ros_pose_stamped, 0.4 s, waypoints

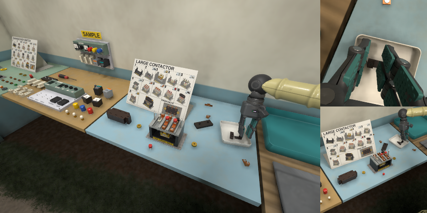R 704 -226 67, -30 -1 -95, -1 100 -1, 22. Base. Camera 133 25 579, 76 23 -60, 29 -96 0
pose: {position: {x: 0.7036, y: -0.2255, z: 0.0674}, orientation: {x: 0.006, y: -0.988, z: 0.007, w: 0.154}}
gripper: {position: 0.0221}
base: {forward: 0.0000, left: 0.0000, turn_left: 0.000}

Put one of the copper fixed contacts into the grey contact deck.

pose: {position: {x: 0.6490, y: -0.2258, z: 0.0786}, orientation: {x: -0.256, y: -0.954, z: -0.037, w: 0.150}}
base: {forward: -0.0001, left: 0.0000, turn_left: 0.000}
